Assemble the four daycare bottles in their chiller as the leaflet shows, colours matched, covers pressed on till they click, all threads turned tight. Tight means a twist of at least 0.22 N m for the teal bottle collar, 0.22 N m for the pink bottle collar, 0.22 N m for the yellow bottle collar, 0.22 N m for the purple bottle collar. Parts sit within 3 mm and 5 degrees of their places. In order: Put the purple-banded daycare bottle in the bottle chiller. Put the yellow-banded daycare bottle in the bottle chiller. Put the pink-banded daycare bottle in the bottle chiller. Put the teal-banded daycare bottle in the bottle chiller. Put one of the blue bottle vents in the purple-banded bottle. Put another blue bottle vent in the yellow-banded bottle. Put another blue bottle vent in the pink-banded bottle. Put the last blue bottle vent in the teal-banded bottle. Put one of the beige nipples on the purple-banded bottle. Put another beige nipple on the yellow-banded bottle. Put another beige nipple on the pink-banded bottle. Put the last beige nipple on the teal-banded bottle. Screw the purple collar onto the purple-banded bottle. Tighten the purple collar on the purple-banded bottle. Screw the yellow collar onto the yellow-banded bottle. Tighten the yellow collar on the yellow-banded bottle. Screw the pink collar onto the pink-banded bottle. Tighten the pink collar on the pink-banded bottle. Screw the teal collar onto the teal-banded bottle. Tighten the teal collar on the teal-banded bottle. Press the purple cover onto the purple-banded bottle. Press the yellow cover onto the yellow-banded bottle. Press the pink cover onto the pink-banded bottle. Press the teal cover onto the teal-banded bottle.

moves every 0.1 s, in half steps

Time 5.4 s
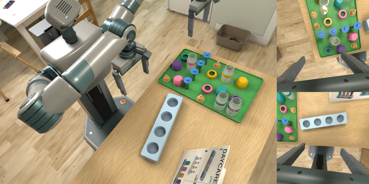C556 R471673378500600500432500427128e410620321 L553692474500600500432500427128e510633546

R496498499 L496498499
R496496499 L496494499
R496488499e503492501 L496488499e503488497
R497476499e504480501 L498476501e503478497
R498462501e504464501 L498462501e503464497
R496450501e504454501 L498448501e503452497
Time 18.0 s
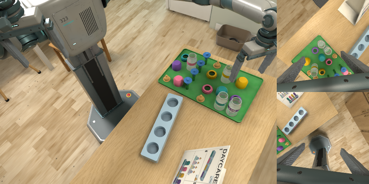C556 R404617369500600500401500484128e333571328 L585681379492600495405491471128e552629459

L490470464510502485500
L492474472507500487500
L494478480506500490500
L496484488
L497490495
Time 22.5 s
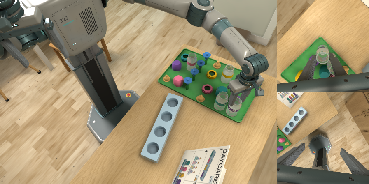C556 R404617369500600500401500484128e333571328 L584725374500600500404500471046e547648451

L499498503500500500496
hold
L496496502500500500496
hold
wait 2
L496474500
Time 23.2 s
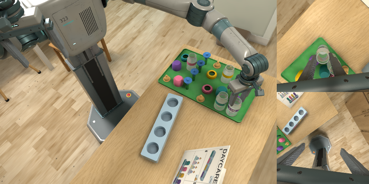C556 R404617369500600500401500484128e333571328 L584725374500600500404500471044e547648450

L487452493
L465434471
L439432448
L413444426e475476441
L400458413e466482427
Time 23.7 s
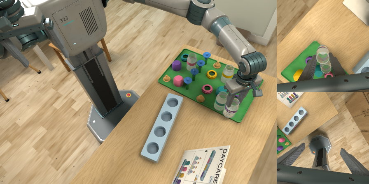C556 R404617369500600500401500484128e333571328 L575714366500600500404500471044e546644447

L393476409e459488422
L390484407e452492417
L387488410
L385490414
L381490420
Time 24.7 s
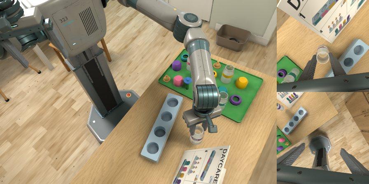C556 R404618368500600500401500484128e333571328 L529710334500600500404500471044e529643421

L358490475e462502461
L357490485e463506465
L356492492
L355494495
L356498497
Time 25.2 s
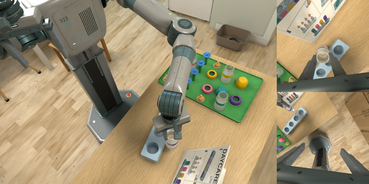C556 R404618368500600500401500484128e333571328 L501709331500600500404500471044e522644415

L360500497
L381504497
L406508497
L444508500
L470506502
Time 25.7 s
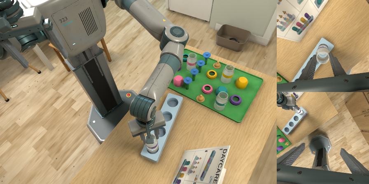C556 R404618368500600500401500484128e333571328 L481711329500600500404500471044e514647409

hold
hold
hold
hold
hold
hold
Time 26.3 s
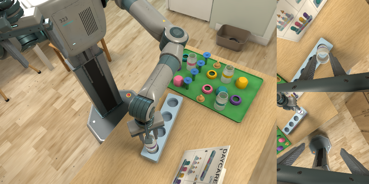C556 R404618368500600500401500484128e333571328 L480711330500600500404500471044e514648408

L502498504
L505498504
hold
hold
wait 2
L502510504
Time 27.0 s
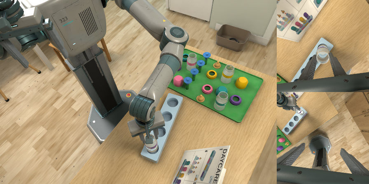C556 R404618368500600500401500484128e333571328 L481711330500600500404500471044e514648409

L502526504e494510497
L502550504e493518499
L502562504e490526498
L500562504e488532499
L500552504
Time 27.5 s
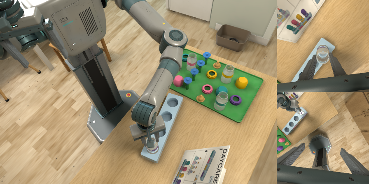C556 R404618368500600500401500484128e333571328 L481721330500600500404500471044e513651409

L500532504
hold
hold
L499500503
hold
hold
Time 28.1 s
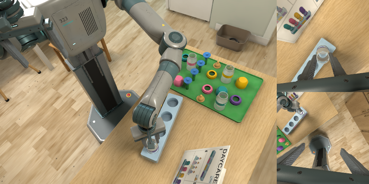C556 R404618368500600500401500484128e333571328 L481724330500600500404500471044e513654409

hold
L499498503500500500514
hold
hold
hold
L500494504
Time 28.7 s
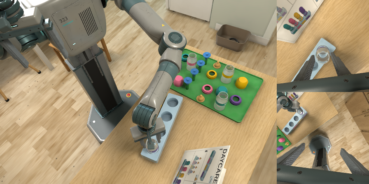C556 R404618368500600500401500484128e333571328 L481724330500600500404500471058e512654409

L503472505
L508450511
L535440531
L565446559
L593462582
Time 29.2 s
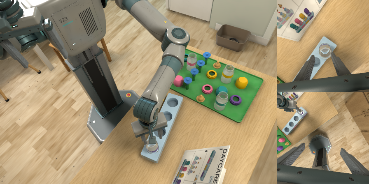C556 R404618368500600500401500484128e333571328 L485717333500600500404500471058e517651412

L605480596e594492588
L612492601
L612496601
L612498601
L610498602
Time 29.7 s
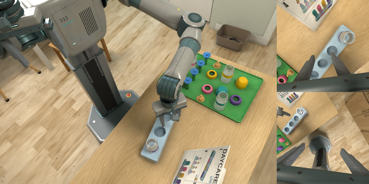C556 R404618369500600500401500484128e333571328 L506714352500600499404500471058e536650432

L613498603
L613498603e562492610
L613498603e556490611
L613498603e551486609
L613498603
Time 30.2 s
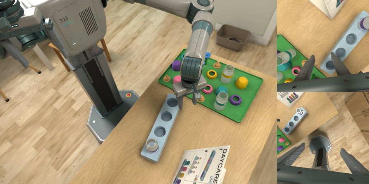C556 R404618369500600500401500484128e333571328 L528714371500600499404500471058e548649454

L612498601
L612498601
L612498601
L612500601
L612500601e517482597
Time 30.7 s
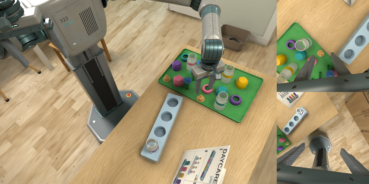C556 R404617369500600500401500484128e333571328 L550714391499600500404499471058e555647476

L612498601
L612498601
L611498600
L610498602
L609498601
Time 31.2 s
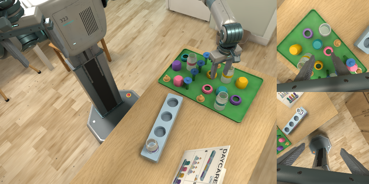C556 R404617369500600500401500484128e333571328 L572715410499600500404499471058e556644494

L605500596
L588510580
L567518562e499494528
L538518539e499498514
L519510519
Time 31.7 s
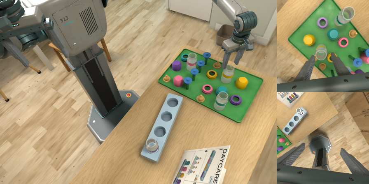C556 R405617369500600500401500484128e333571328 L589717425499600500404499471058e556642504

hold
hold
hold
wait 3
L495496498
hold
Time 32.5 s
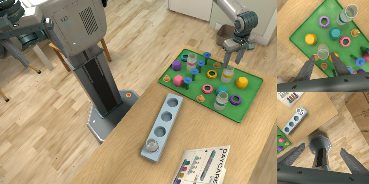C556 R404617369500600500401500484128e333571328 L590718426500600500404500471058e556642504

hold
hold
hold
L497516499
L499534498
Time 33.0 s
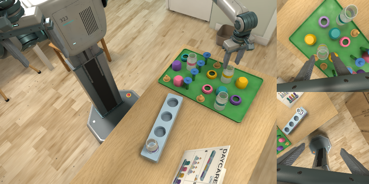C556 R404617369500600500401500484128e333571328 L589719426500600500404500471058e556642504

L499544498
L499540498
L497526499
hold
L498502501499500498500
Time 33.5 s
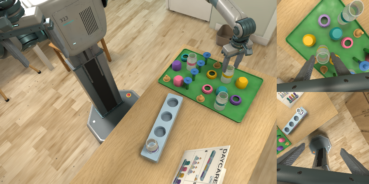C556 R405617369500600500401500484128e333571328 L590725425500600500404500471058e556645503

L498498501499500498496
hold
L498498501500500500496
L496498502500500500496
L496498502500500500496
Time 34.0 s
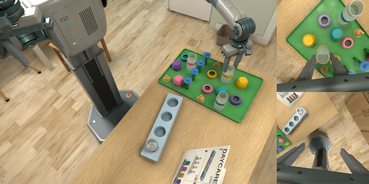C556 R404617369500600500401500484128e333571328 L590725425500600500404500471048e556645503

L496498500500500500496
L498496501500500500496
L497496499500500500496
hold
L497498499500500500496
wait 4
L496474500
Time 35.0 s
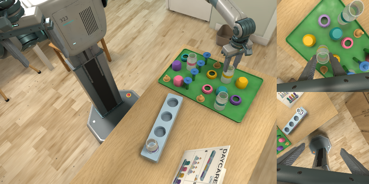C556 R404617369500600500401500484128e333571328 L590725425500600500404500471044e556646503

L490448498
L470418486
L446402474
L417408458
L398424448e507474469
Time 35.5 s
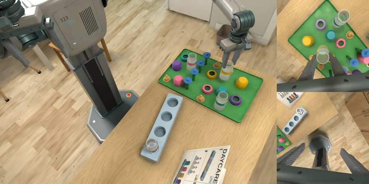C556 R404617369500600500401500484128e333571328 L584712422500600500404500471044e556641503

L382448438
L375464435
L370480433
L370490433
L369496431
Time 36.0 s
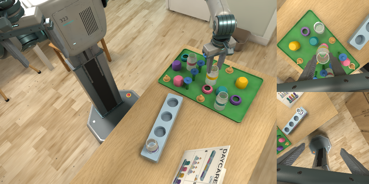C556 R404617369500600500401500484128e333571328 L560705409500600500404500471044e557640494

L370500428
L372502425
L377502420e486516397
L379502417e482512388
L383502410e476510382
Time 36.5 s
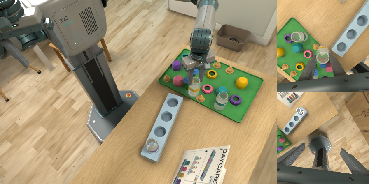C556 R404617369500600500401500484128e333571328 L536706394500600500404500471044e555643477

L385502407
L391504404
L393502400
L396504397
L396504397
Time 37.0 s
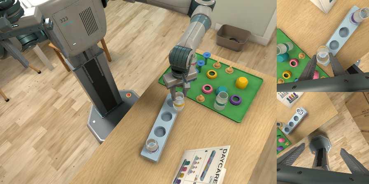C556 R404617369500600500401500484128e333571328 L515707375500600501404500471044e548646452

L398506396
L399508397
L401510403e425504388
L416514418
L434516435
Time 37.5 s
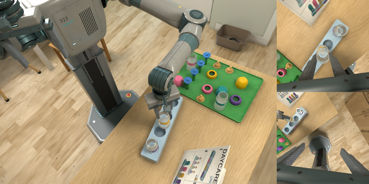C556 R404617368500600500401500484128e333571328 L496709354500600501404500471044e535648430

L459514461
hold
hold
hold
hold
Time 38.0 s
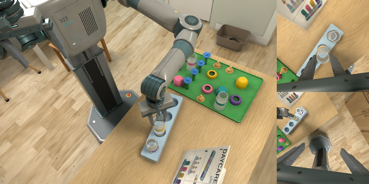C556 R404618369500600500401500484128e333571328 L491711349500600500404500471044e530649424

hold
hold
hold
L502498504
L503498505
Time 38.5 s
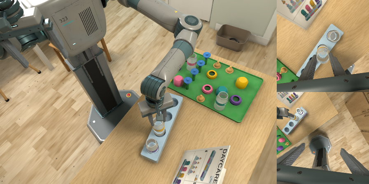C556 R404618368500600500401500484128e333571328 L491711349500600500404500471044e530649424

hold
hold
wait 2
L500512504
L500528504
L500550504
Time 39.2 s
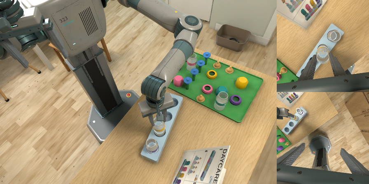C556 R404618368500600500401500484128e333571328 L491712349500600500404500471044e530650425

L502564504
L500564504
L502552504
L500532504
hold
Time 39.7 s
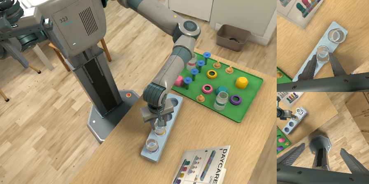C556 R404618368500600500401500484128e333571328 L491723349500600500404500471044e529656426

hold
hold
L499500503500500500514
hold
hold
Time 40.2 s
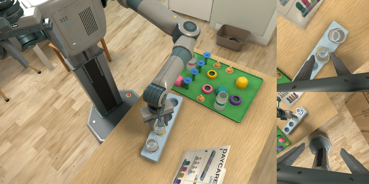C556 R404618368500600500401500484128e333571328 L491724350500600500404500471058e529656426

hold
L500494504
L500474504
L506452511
L520440539e534464525
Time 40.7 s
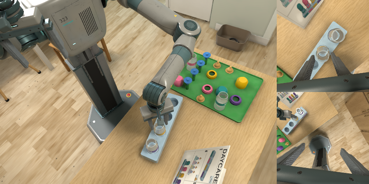C556 R404618368500600500401500484128e333571328 L491720350500600500404500471058e529655426

L538444573e554468555
L555460604
L562480623
L567490632
L568498634
